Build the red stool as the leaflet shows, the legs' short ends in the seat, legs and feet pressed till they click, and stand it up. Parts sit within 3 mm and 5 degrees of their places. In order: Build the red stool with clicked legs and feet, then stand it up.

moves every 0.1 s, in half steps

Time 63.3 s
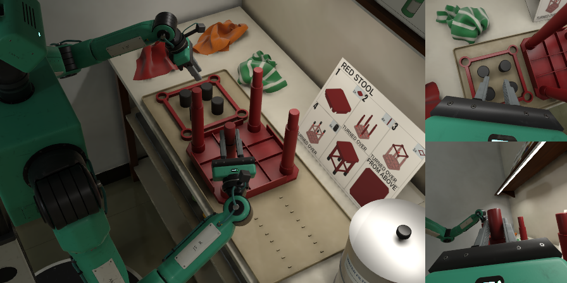C546 R508774522490459590599499511029e443829420 L485807618546589501504499400032e374794621

R498536497
R498540497
R498540497
R499534498
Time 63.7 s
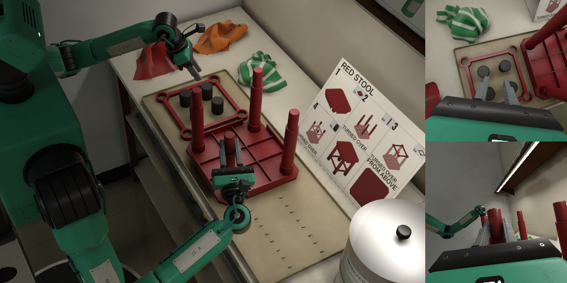C546 R508782522490458590599499511029e440829420 L485807618546589501504499400032e374794621

R500526500
hold
R502514499
R499504498
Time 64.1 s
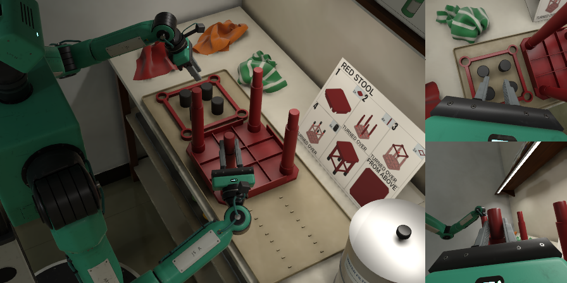C546 R508782522490456589599499511029e439830421 L485807618546589501504499400032e374794621

R499496498
R499492498
R499490498
R499492498497500500500
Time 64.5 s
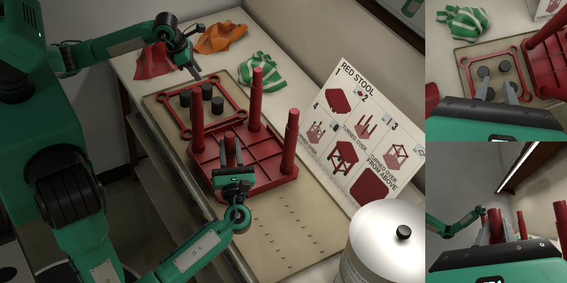C546 R508781522489458590599499511029e440830420 L485807618546589501504499400032e374794621

hold
hold
R498496497
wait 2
R498500497
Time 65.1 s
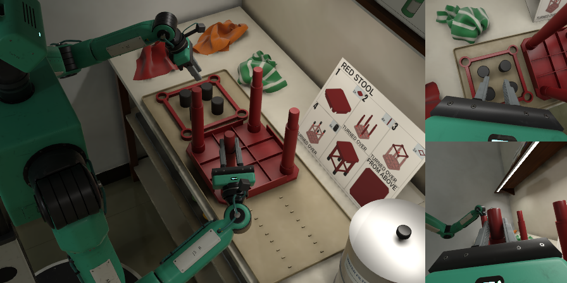C546 R508781522490459590599500511029e440829420 L485807618546589501504499400032e374794621

R499504496500500500523
R500504497
hold
hold
hold
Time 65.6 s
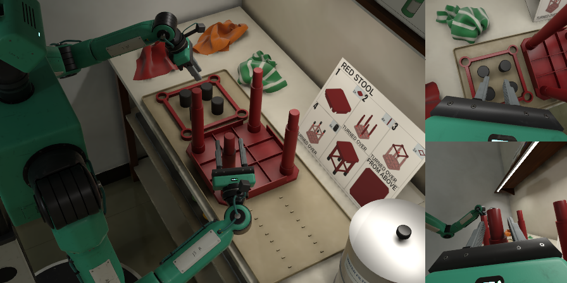C546 R508782522490459590599500511052e440829420 L485807618546589501504499400032e374794621

hold
R500496474 L493508508500492500500
R504494446500500500505 L485518520501486502500
R509498427497494500500 L478528530500480503500
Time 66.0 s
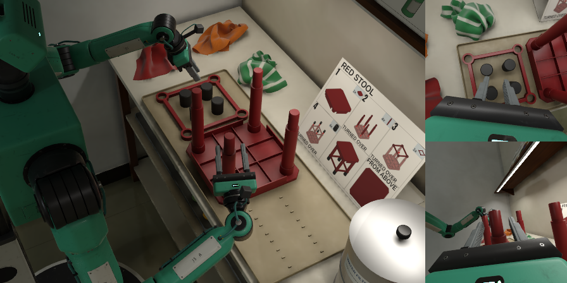C546 R509781514489459591599500512057e440829416 L483810621545589504511499401032e372794621

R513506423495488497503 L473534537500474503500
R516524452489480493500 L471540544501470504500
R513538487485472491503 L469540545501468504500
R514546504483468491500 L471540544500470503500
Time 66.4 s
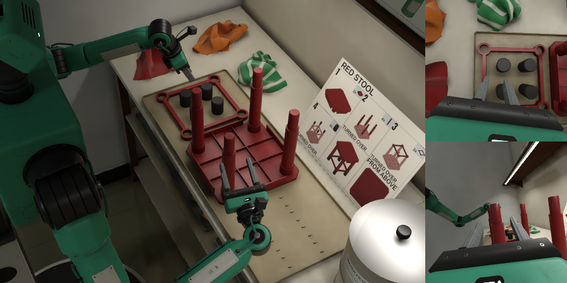C546 R512788507472468591596497528063e449825408 L477819631540591514533500406032e366796620

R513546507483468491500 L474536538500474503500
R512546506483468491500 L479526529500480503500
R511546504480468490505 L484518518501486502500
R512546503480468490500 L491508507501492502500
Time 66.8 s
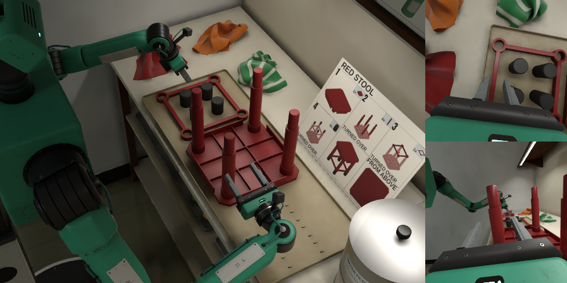C546 R515798508449483584586496551068e465819409 L473825636536591519545500411032e363797619

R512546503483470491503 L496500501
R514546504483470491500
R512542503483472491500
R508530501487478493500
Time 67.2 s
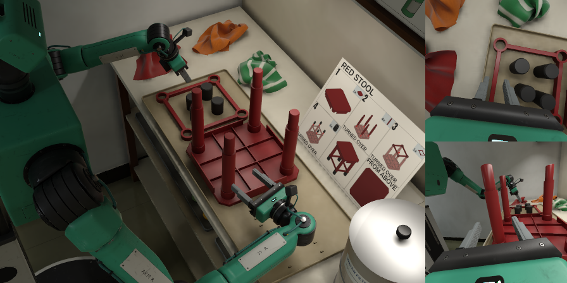C546 R518808509431496573573499569071e478813415 L473825636536592519546500411032e363797619

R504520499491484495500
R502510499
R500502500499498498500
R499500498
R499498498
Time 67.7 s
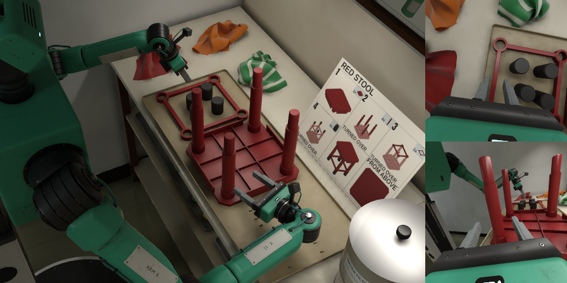C546 R519810509428500569569499572071e482810417 L473825636536591519546500411032e363797619

L500502500
L503516500
L504532502
L505546503e504520482
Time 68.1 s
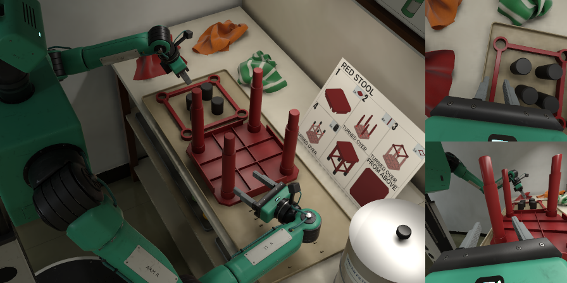C546 R519810509428500569569499572071e482810417 L474829637536592519546500411032e363798618

L507552502
L506546501
L504532502
L501516502500500497500
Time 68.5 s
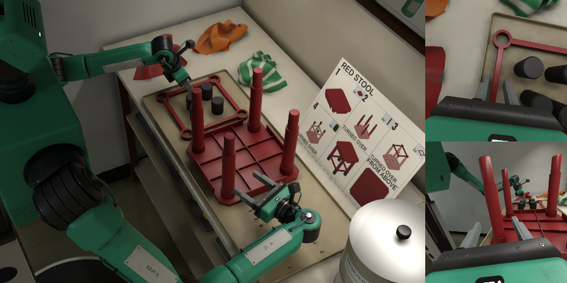C546 R519810509428500569569499572071e482810417 L475839637536592519546500411032e364801615

L499504498
hold
L499498498500500500468
hold
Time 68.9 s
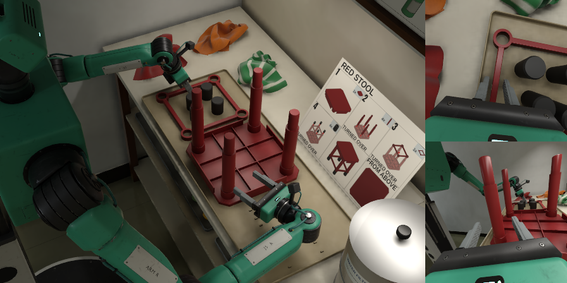C546 R519810509428500569569499572071e482810417 L475840637537591519546500411024e363801615

hold
hold
hold
hold
L499470498
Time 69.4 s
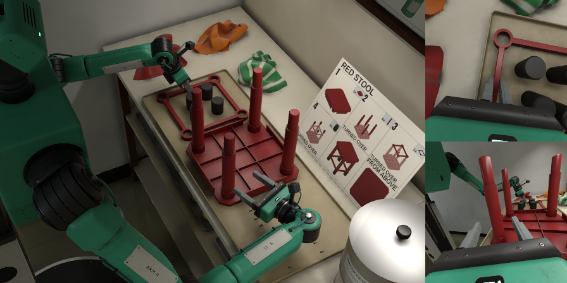C546 R519810509428500569569499572071e482810417 L475839637536591519546500411013e363801615

L499442498
L499414498
L499398498
L499390498
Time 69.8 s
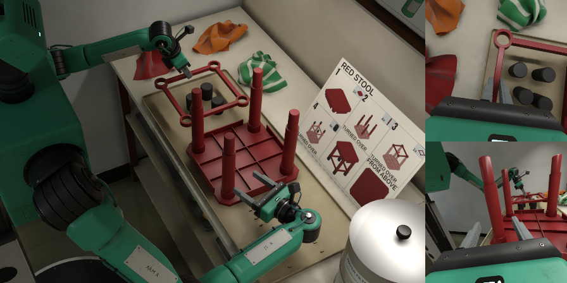C546 R519810509428500569569499572071e482810417 L475823638537591519546500411013e365796619

L499390498e532474521
L499390498
L498390497
L498388497
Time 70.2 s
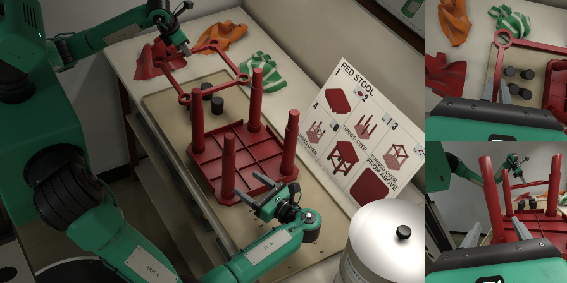C546 R519810509428500569569499572071e482811417 L475797637536591519546500411013e371790624

L500390497e531438536
L501390494e523416545
L502392486497498500500e521414542
L513410459495496497500e528424532
